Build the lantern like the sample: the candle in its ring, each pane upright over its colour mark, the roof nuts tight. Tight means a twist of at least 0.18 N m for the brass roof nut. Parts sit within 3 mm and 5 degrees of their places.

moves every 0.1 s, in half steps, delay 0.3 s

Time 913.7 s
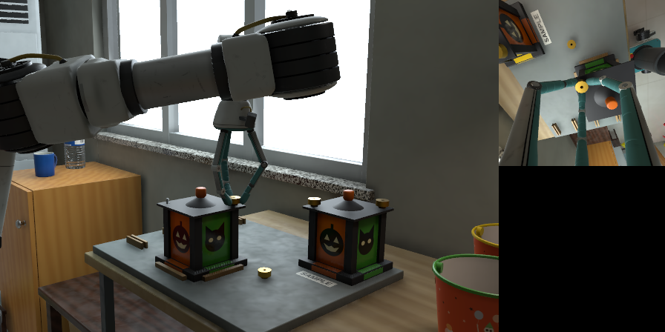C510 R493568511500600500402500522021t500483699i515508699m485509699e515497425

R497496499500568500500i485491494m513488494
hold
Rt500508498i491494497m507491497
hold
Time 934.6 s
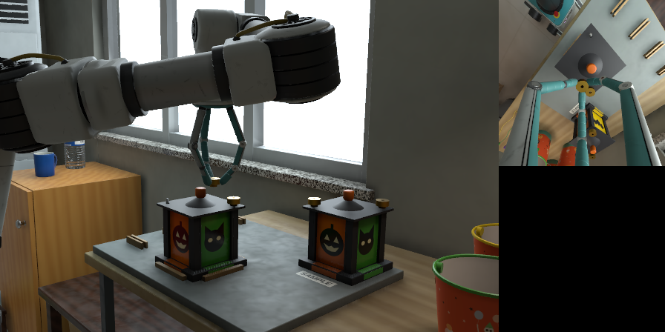C510 R481556507500600500550500587021t500484698i515508699m485508699e515498425

R428530525501416502500e497518558
R452546515501446502500
R473548509501470502500
R487538504i483490493
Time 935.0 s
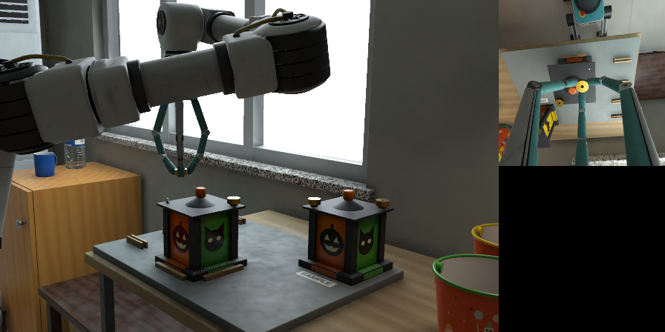C510 R464554514501600500484500599021t500484698i515508699m485508699e514496441

R494522500
hold
hold
hold
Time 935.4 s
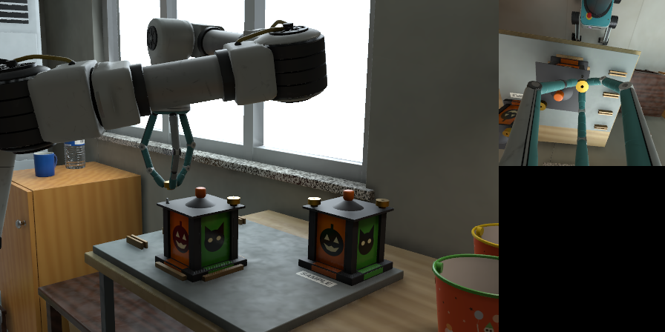C510 R460560515500600500466500594021t500484698i515509699m485508699e514499446

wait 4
R492502496
R487506492
R486510490
R487510492
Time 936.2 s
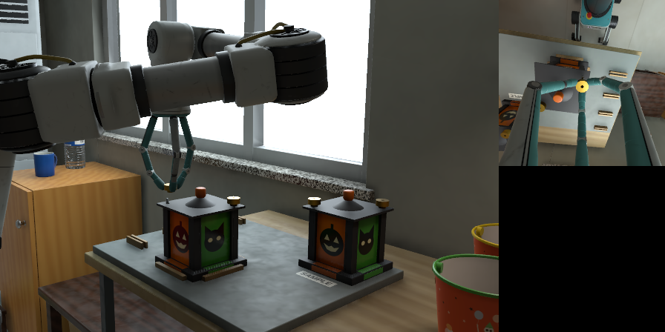C510 R460562515499600500466500594021t500484698i515509699m485508699e515500446

R492510494
R495508497
R496508499
R496510501
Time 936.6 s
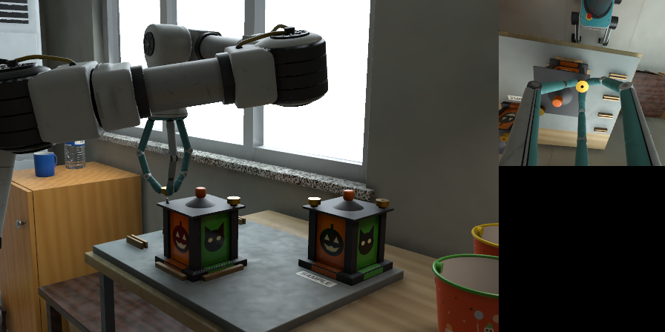C510 R459563514500600500466500594021t500484698i515509699m485508699e515501446

R496510501
R498510501499508498500
R497508499499550498500
R496504499500596500500e498488492
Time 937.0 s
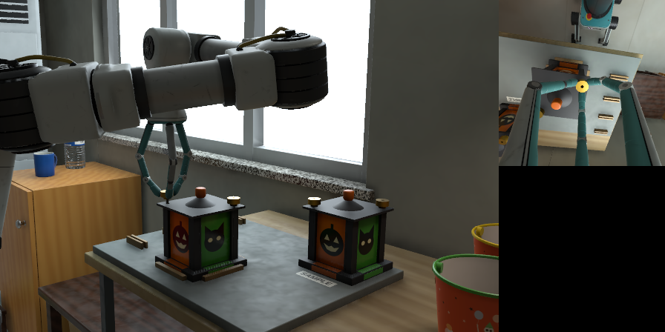C510 R458565513499600500466500594021t500484698i515509699m485508699e515502446

R496500499500634500500
R496498499500652500500t501511497i482490493m514491495
R496498501500660500500e497478490
R496498501500662500500
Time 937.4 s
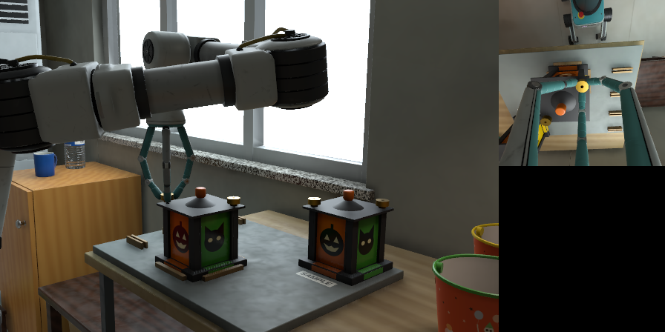C510 R458567513500600500495500600021t500484698i515508699m486509699e515502446

R496498501500662500500
R496500501500662500500e497480490
R496498501500662500500
R496498501500662500500
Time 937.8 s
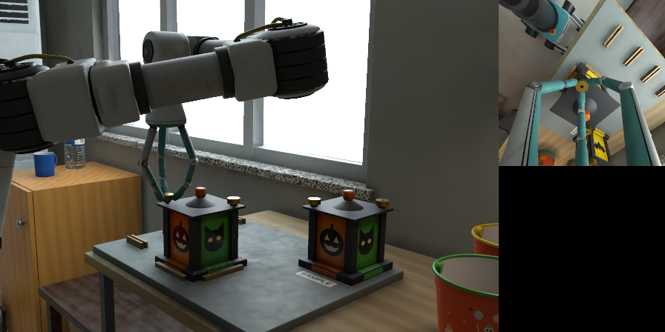C510 R458567513500600500572500569021t500484699i514508699m485508699e514498445

R496498501500662500500
R496500501500662500500e494476489
R497500503500664500500
R497498503500664500500
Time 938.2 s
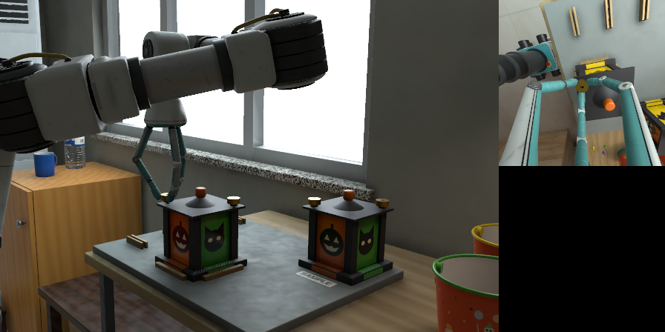C510 R458567513500600500599500489021t500484699i514508699m485508699e514495445

R499498503500664500500e493474490
R499498503499662498500
R498498501499662498500
R498500501500662500500t501511497i483489493m516492494e492472488
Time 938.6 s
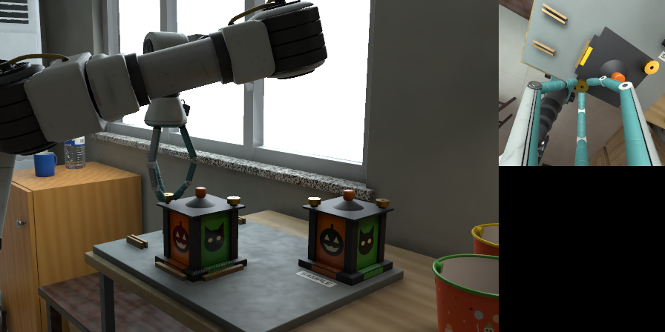C510 R458567514500600500563500423021t500484699i514509699m485508699e513491444

R498500501500662500500
R498498501500662500500
R498498501500662500500
R500500500500664500500e490472488
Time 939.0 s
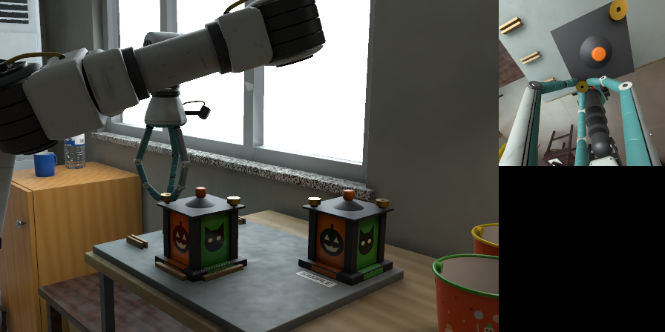C510 R458567514500600500470500405021t500484699i515509699m485509699e511486444

R497500499500664500500
R497498499499664498500
R497498499500662500500e485468492
R497498499500654500500
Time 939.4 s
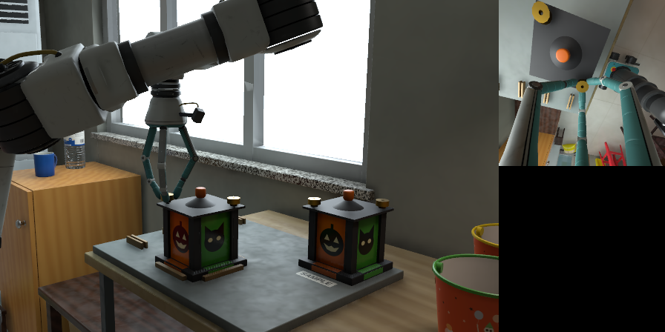C510 R458567514500600500407500462021t500484699i515508699m486509699e510482443

R497498499500614500500t501510497i482490493m514490495
hold
hold
R497498499500510500500
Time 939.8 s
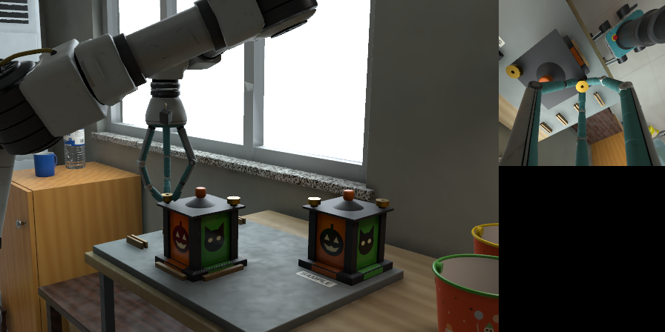C510 R459567514500600500407500537021t500484699i515508699m486509699e508476442

hold
hold
hold
R498500501500490500500t501508498i486492495m511493496
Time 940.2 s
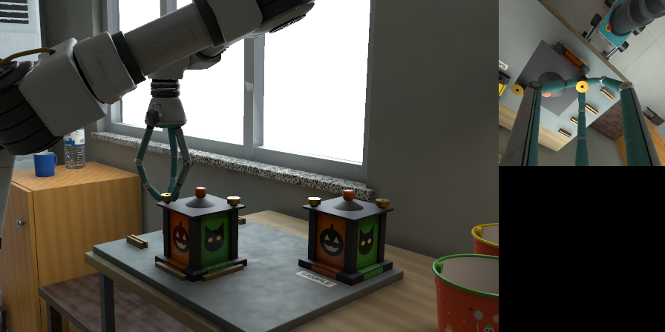C510 R459567514500600500422500562021t500484699i515508699m485508699e507474442

R498500501500474500500t500503499i495497498m504498499
R498500501500434500500t500499500i501500500m500501500
R496498501500396500500t500499500i501500500m499501500e512526498
R496500501500366500500t500498500i502500500m499501500
R496498499499350498500t500498500i502500500m498501500
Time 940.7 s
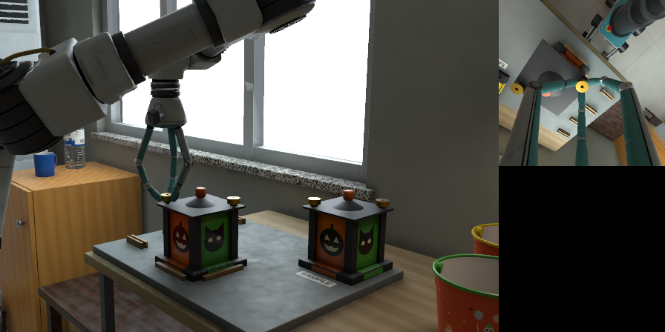C510 R459567513500600500419500559021t500484699i515509699m485508699e507475442

R496498501500344500500t500497500i502500500m498501500e515534500
R496498501500342500500t500498500
R496498501500342500500t500498500m499501500
R497498499500342500500i501501500m499501500e511530496
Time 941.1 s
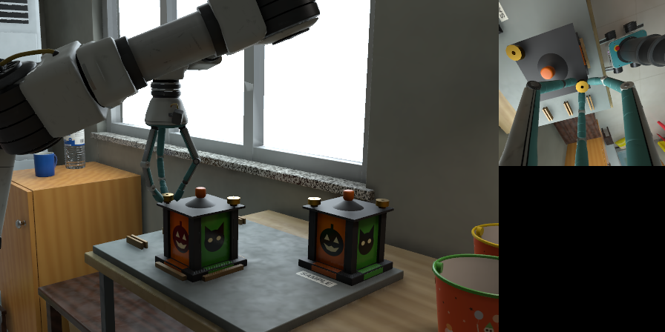C510 R459567514500600500401500510026t500481699i517510699m483509699e509479442

R497498499500342500500t500499500m499501500
R497498499502342499500
R496498501502342499500t500499500e508530499
R496498501502342499500
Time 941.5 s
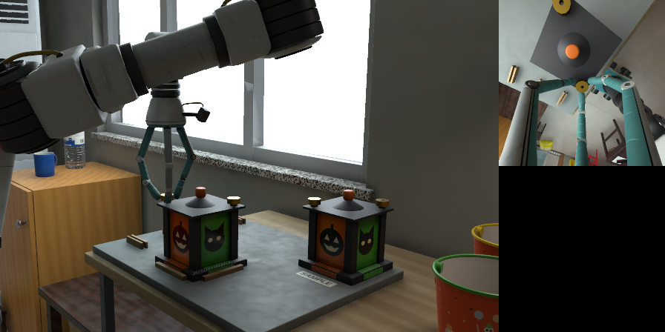C510 R458567514500600500435500424030t500478699i519511699m481511699e511484443

R496496499500342500500
R496498499500342500500e508528498
R498498501500342500500
R498498501500342500500
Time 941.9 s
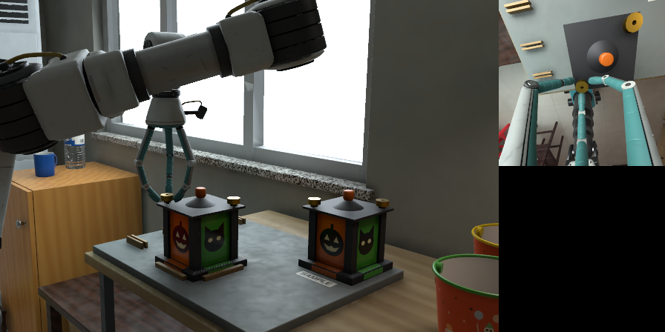C510 R458567514500600500515500401032t500477699i519511699m481511699e512488444

R498498501500344500500e506526500
R497498499500344500500
R496498499500342500500
R496498499500342500500e504524501
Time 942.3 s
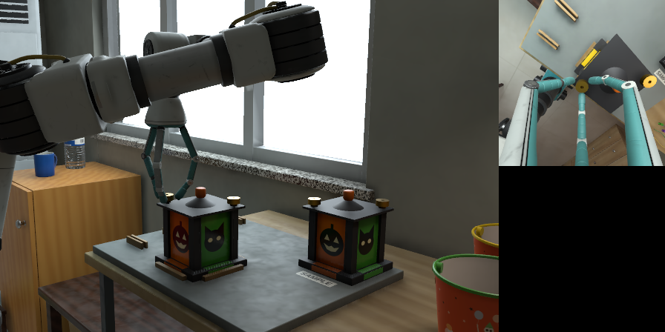C510 R458567514500600500578500438032t500477699i519511699m481511699e513493444

R498498501500342500500
R498498501500342500500e505522496
R498498501500342500500
R496498501500342500500e504520499
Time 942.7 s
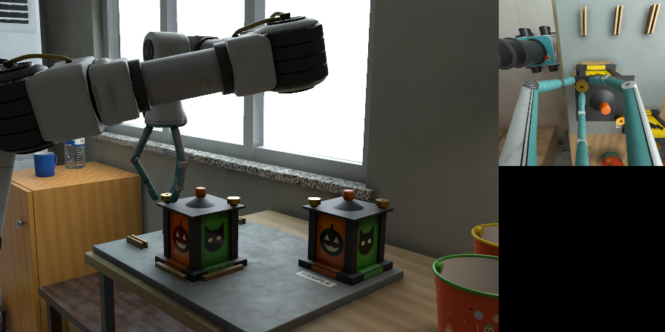C510 R458567513500600500596500528032t500477699i519511699m481511699e514497445

R496498499500342500500
R496498501500350500500
R497498499500390500500
R498498501500436500500
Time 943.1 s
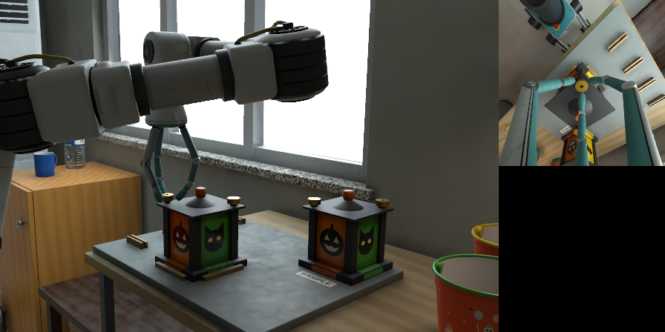C510 R458567513500600500541500591032t500477699i519511699m481511699e515500446

hold
hold
R496498499
hold
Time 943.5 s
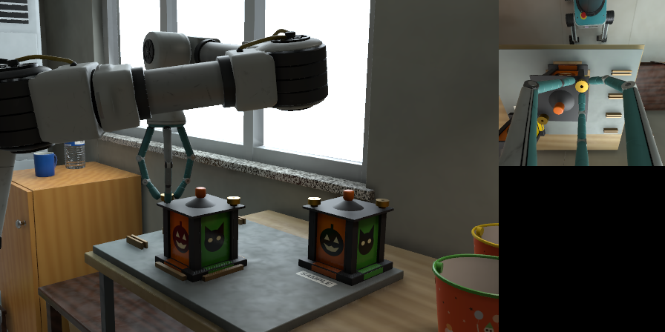C510 R458567514500600500480500598032t500477699i519511699m481511699e515503446

hold
hold
R498498501500506500500t500504500i497498500m504498500
R498498501500518500500
R498498501500558500500t500504500i497498500m504498500e499488490
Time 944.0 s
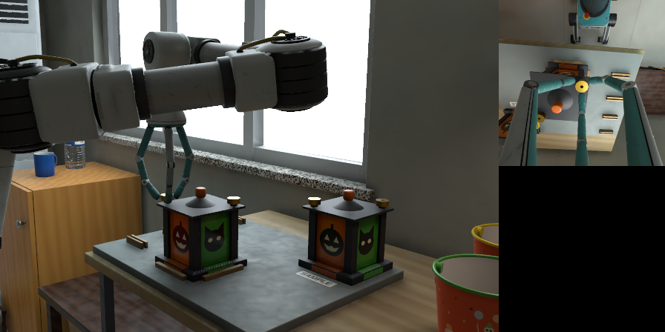C510 R458567513500600500473500596032t500477699i519511699m481511699e515503446

R496498499500602500500t500501500m501499500
R496498499499636498500t500504499i494497498m506496498
R496498501501652497500t500507498i491495497m509494497e499482490
R498498501499658498500t500508497i490495496m511493496
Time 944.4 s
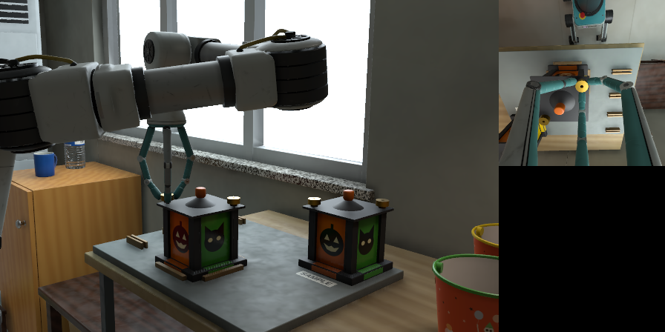C510 R459567514500600500489500599025t500481699i516509699m484509699e515502446

R498498501500660500500i489496497m511493496e498476486
R498498501500660500500t500508498i488497497m511492496
R498498501502660499500
R498496501502660499500t500508498e498478488
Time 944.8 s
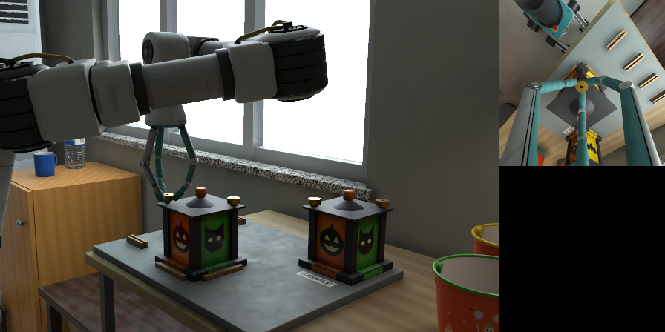C510 R458567513500600500564500577021t500483698i516507698m486509699e514499446

R496498499500660500500i487497496
R496498499500662500500t500509497m512491495
R496498499500662500500i487496496m513491495e496478489
R496498499500662500500
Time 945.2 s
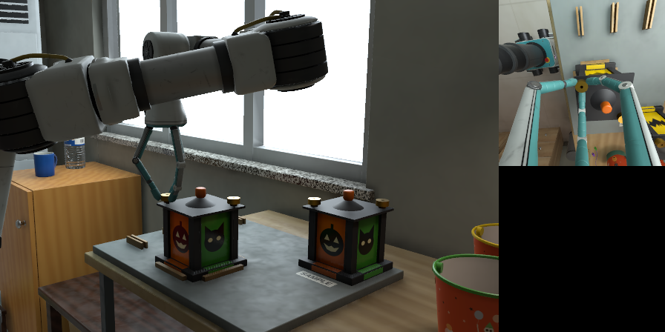C510 R458567514500600500600500501021t500483699i515507699m486509699e514495445

R496498499500660500500i486495495m514490494e493472490
R496498499500660500500t500509497
R496496501500660500500t500510497i484495495m515489494
R496496501500660500500i483494494e491474492
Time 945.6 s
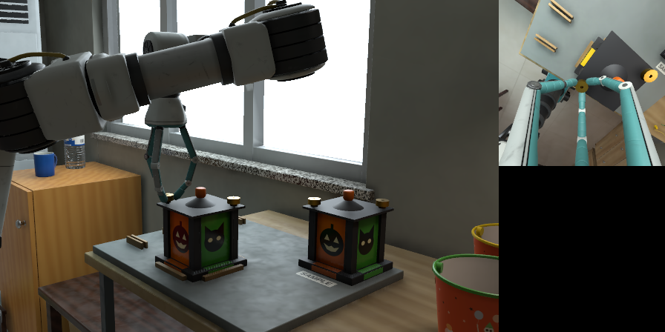C510 R458567514500600500564500424021t500483698i515508699m486509699e513492444

R496498501500662500500
R496498501500662500500t500510497i483495494m515489493
R496498501500662500500e491472490
R496496501500660500500
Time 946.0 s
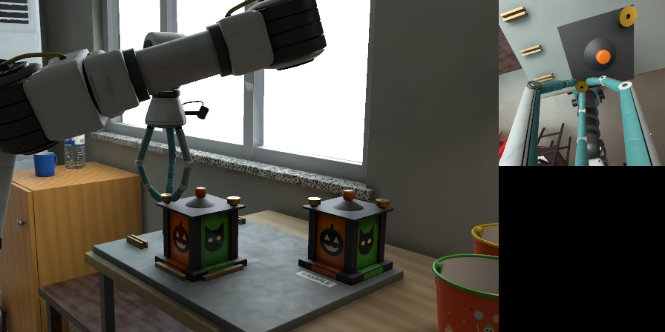C510 R458567513500600500483500401021t500484698i515508699m486509699e512488443

R496496501500660500500
R496498501500660500500e489470491
R496496501500662500500
R496496501500662500500
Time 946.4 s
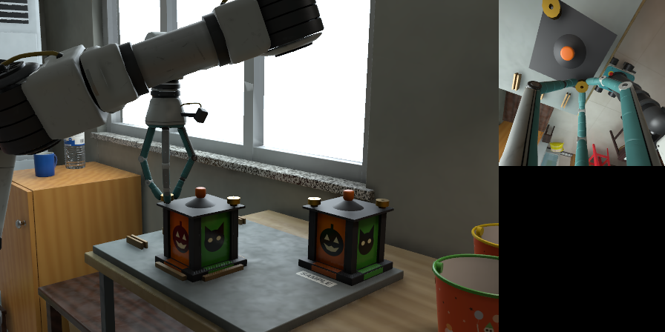C510 R458567513500600500414500449021t500483698i515508699m486509699e510483443

R496496501500654500500e486466490
R499498503500612500500
R499496503500566500500
hold
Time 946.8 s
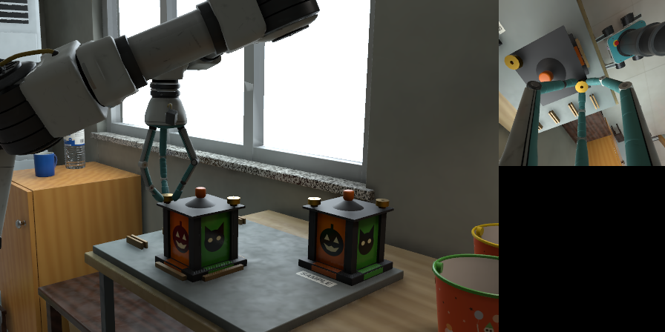C510 R458567513500600500406500534021t500483698i515508699m486508699e508477442

hold
hold
hold
R498498501499490498500t500508498i487497496m512492496
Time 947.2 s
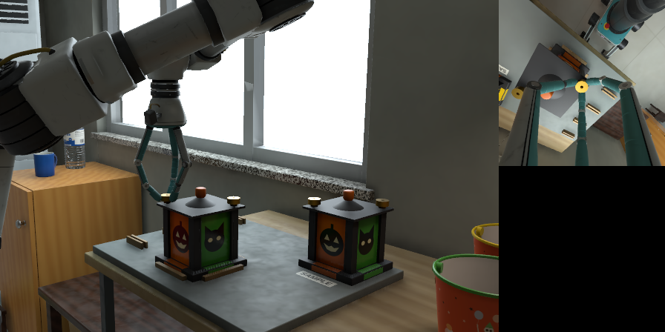C510 R458567513500600500425500567021t500483698i515508699m486508699e507474442

R498498501499472498500t500503499i496499499m504497499
R496498501500432500500t500499500i501500500m499500500
R498498501500392500500t500499500i501500500m499501500
R498498501500362500500t500498500i502501500m499501500e517536495
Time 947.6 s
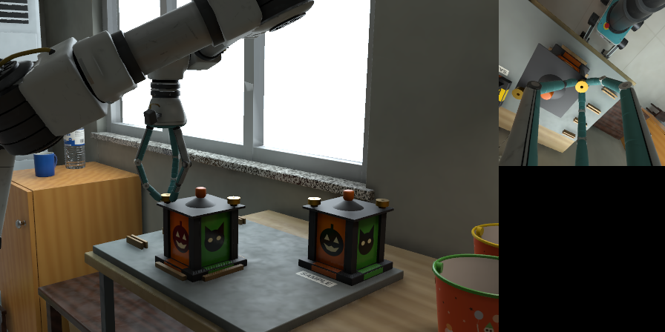C510 R458567513500600500425500566021t500483698i515508699m485508699e507474442

R498498501500348500500i502501500m499502500
R496498501500344500500
R496498499500342500500e512532498
R497498499500340500500
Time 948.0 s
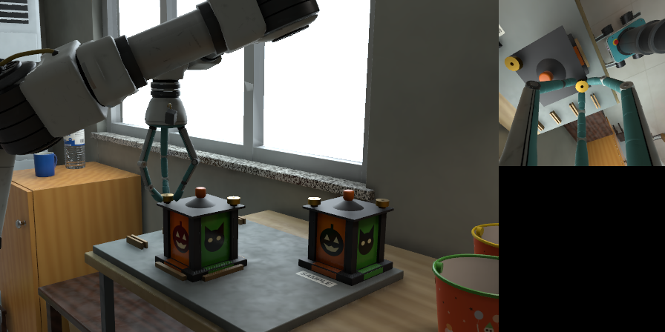C510 R458567514500600500401500516026t500481699i517509699m483509699e508477442

R497498499502340499500t500499500i501501500m498500500
R497498499500340500500t500498500m498501500
R498498501500340500500i501501500m498501500e512534498
R498498501499340498500t500498501i501501500
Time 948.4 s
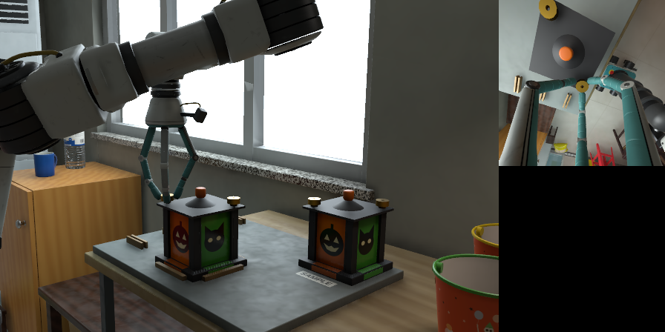C510 R458567514500600500424500435028t500480699i518510699m483510699e510482443

R496498501502340499500e509526495
R496498499502340499500
R497498499500340500500
R497498499500340500500e509528495
